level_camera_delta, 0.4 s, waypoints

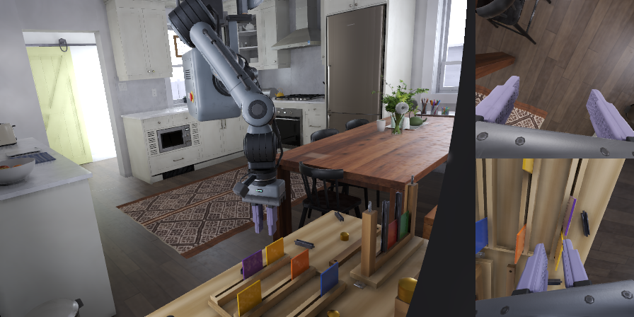R 41 375 714, 0 100 1, -89 0 45, 24. L 105 301 1831, 12 99 -6, -58 2 -81, 94. Base. Camera 520, -2 26 96, 100 8 0

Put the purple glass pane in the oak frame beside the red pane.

R461540494500545500499 L500500500 B500500500
